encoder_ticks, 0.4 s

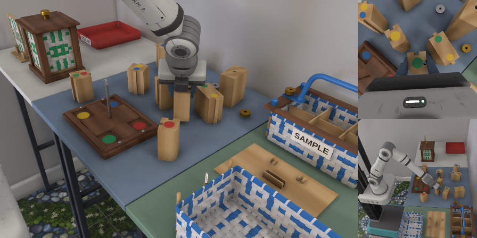R joints 5 27 110 48 34 87, 626 44 90, 32 38 -87, 76 -64 0, 43. Torso joints 421. Base. Camera 164 -538 517, 50 65 -57, 80 -60 2
2103,2355,3303,2588,2432,3038,43,421,0,0,2048

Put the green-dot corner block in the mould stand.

2124,2242,3386,2532,2567,2891,35,421,0,0,2048
